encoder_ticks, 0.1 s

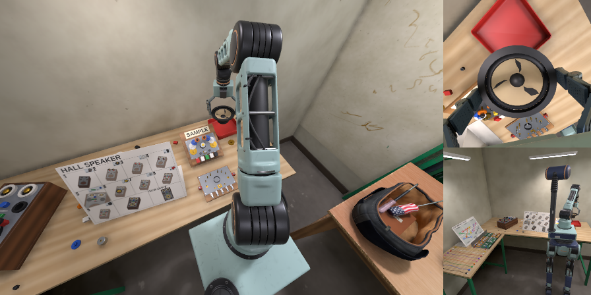R joints 23 44 9 76 -7 61 12, 596 -176 1006, -1 0 -100, -42 -91 0, 133. Torso joints 419. Base. Head -24 52. Camera -11 104 1548, 56 -25 -79, -41 -91 0
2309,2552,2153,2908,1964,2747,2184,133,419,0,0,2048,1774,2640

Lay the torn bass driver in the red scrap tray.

2302,2646,2135,2730,1972,2818,2208,124,419,0,0,2048,1775,2640
